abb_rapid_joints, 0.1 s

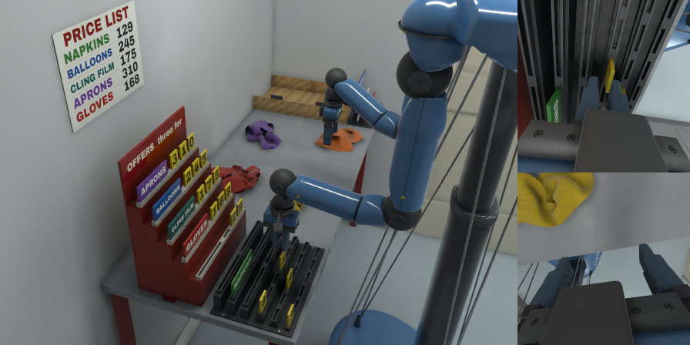R joints 24 -4 118 0 -114 -23, 371 -342 213, 0 0 -100, 0 -100 0, 94. L joints -4 -8 104 0 -96 -86, 388 194 113, 0 0 -100, -100 0 0, 18. Torso joints 845. Base. Camera 66 1286 1097, 28 -79 -54, -94 -34 1
T_ROB_R: MoveAbsJ [23.5,-3.9,118.2,0.1,-114.3,-23.5], vmax, fine, tool0;
T_ROB_R: g_MoveTo 94.0;
T_ROB_L: MoveAbsJ [-4.0,-7.5,103.8,-0.1,-96.3,-85.7], vmax, fine, tool0;
T_ROB_L: g_MoveTo 17.9;
Set_torso [845.0];
Set_base [0.0,0.0,0.0];

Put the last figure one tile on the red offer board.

T_ROB_R: MoveAbsJ [23.5,-3.8,118.1,0.1,-114.3,-23.4], vmax, fine, tool0;
T_ROB_L: MoveAbsJ [-3.7,-8.9,103.7,-0.2,-94.8,-86.0], vmax, fine, tool0;
Set_base [0.1,0.1,0.0];
